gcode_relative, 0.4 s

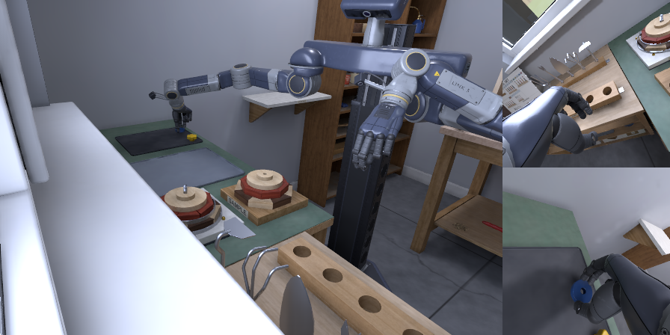R 225 -783 38, 0 0 -100, -83 -55 0, 35, tips 15 21 124, 24 72 125, 6 71 125, -10 40 61, -21 40 55. L 413 190 235, 0 0 -100, -100 0 0, 30, tips 15 -24 124, 24 -69 125, 7 -70 125, -10 -40 66, -22 -39 59. Base. Camera 1125 443 533, -69 -59 -42, -66 75 4

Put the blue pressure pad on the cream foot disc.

T1 G91 G1 X47.9 Y65.4 Z19.1 A-0.2 B0.0 C9.7 S20.0
T1 M100 (thumb) -0.9 -2.7 2.4
T1 M100 (index) 0.7 2.8 0.8
T1 M100 (middle) 0.0 2.2 1.0
T1 M100 (ring) 0.1 0.5 -2.7
T1 M100 (little) -0.7 0.1 -2.3
T2 G91 G1 X-0.1 Y0.3 Z0.0 A0.0 B0.0 C0.0 S30.3
